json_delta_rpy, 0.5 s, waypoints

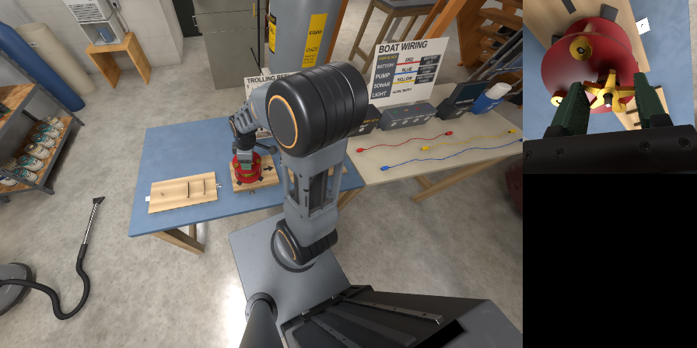R 406 39 976, 0 1 -100, -91 41 0, 51. Base. Head -22 58. Camera 3 141 1536, 49 -20 -85, -37 -93 0

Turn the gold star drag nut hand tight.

{"arm": {"position": {"x": 2.1, "y": 1.4, "z": -1.2}, "rotation": {"roll": -0.3, "pitch": 0.5, "yaw": -63.9}, "grip": 0.44}}
